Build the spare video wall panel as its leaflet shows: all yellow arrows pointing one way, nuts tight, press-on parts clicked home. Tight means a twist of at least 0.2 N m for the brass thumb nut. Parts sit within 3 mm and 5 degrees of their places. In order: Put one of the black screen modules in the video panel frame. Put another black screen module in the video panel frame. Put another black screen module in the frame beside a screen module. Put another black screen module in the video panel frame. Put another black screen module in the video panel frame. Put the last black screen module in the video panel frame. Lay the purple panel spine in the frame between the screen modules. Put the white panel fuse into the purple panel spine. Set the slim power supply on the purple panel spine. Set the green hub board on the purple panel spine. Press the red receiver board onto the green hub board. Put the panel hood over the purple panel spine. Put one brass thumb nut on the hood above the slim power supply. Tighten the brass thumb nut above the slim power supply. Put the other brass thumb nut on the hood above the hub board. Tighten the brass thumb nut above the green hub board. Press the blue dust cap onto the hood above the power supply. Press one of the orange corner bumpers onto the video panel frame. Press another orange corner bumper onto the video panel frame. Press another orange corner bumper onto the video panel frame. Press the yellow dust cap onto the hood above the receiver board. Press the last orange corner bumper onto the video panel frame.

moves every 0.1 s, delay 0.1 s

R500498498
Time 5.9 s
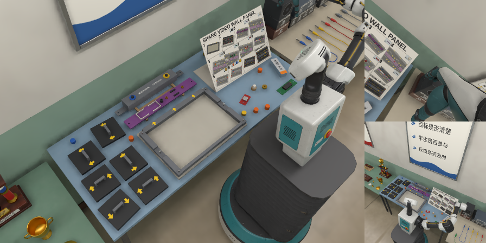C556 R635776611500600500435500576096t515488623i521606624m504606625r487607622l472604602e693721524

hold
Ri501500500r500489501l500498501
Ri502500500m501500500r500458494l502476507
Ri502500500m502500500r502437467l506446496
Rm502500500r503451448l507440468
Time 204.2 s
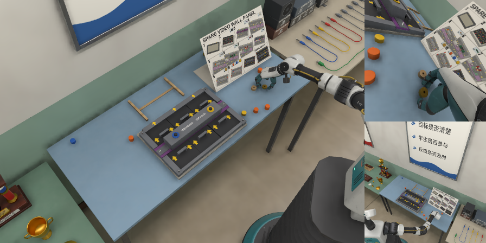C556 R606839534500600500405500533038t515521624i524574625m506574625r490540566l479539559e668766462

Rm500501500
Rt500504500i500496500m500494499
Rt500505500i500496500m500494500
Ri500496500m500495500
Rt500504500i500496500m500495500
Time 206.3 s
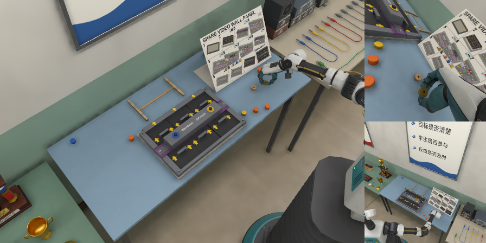C556 R606826534500600501405500532018t516529624i524563625m506562625r490540560l479539554e677756466

R479479468500476500500t501516496i499493498r500501498l500501498
R474486465500472500500t501518495i499492498m499490496
R473490464499471500500t501519494i499491497l500501499
R473492463499471500500r499501499l500501499
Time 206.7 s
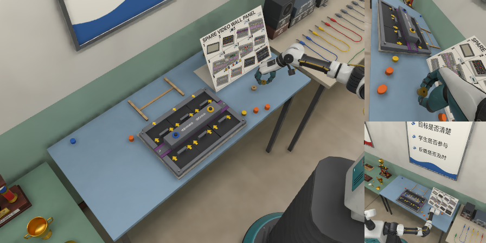C556 R597819522500600501400500498018t516529624i524563625m506562625r491541558l479540552e674757467

R474492463500471500500
R474492463500471500500r499501499l500501499
R475492464499471500500
R474492464499471500500
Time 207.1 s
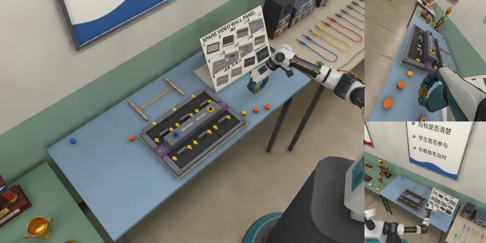C556 R586816507500600501410500457018t516529624i524563625m506561625r490542556l478542551e661764464

R474492463500471500500r500502499
R474492463500471500500
R475492465500472499500
R477492467500474499500
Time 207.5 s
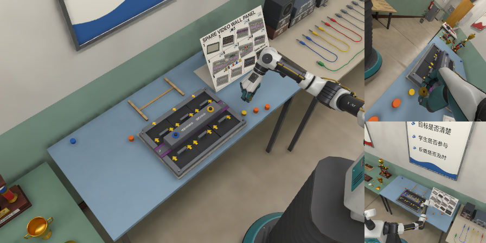C556 R574814492499600500436500423018t516529624i524563625m506561625r490543556l478542551e643770458

R481493471500478500500
R486494478500483500500
R492496487500490500500
R497497494500496500500
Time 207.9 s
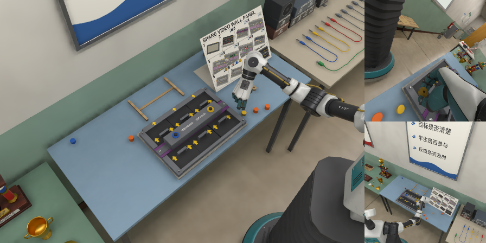C556 R566812482499600500461500408018t516529624i524563625m506561625r490543556l478542551e631771453

hold
hold
B500499503
B502495510
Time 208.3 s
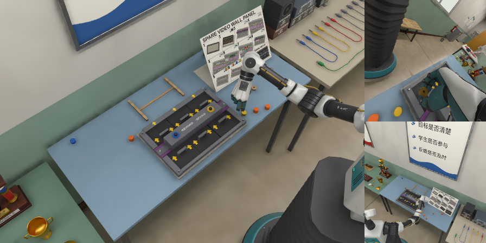C556 R566812482500600500463500407018t516529624i524563625m506561625r490543556l478542551e630771453

B505490521
B508485533
B510481543
B512477552
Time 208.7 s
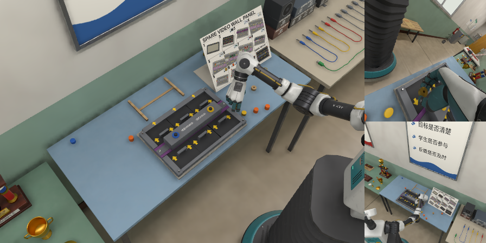C556 R556811480499600500470500405018t516529624i524563625m506561625r490543556l478542551e619771458

B514473561
B516470568
Ri498491497m500489495 B517469572
B518467576
